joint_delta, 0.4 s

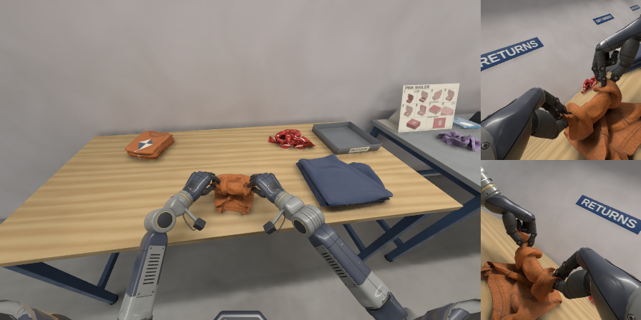R joints 68 31 -94 109 32 -21 0, 528 -46 906, 59 42 -69, 57 40 72, 0, tips 15 37 125, 24 50 126, 7 52 126, -10 43 56, -22 42 51. L joints 58 7 -59 109 50 -39 -40, 541 100 906, 63 -35 -70, -61 34 -72, 0, tips 17 -40 124, 25 -55 125, 6 -47 124, -10 -43 56, -22 -42 51. Torso joints 516. Base. Head 0 40. Camera 118 0 1386, 76 0 -65, 0 -100 0

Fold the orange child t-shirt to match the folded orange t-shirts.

R517493472486496512491500t505545474i493479489m497479487r500500500l500500500 L510471501489509495457500t504463478i494520490m498515489r500500500l500500500 B500500500
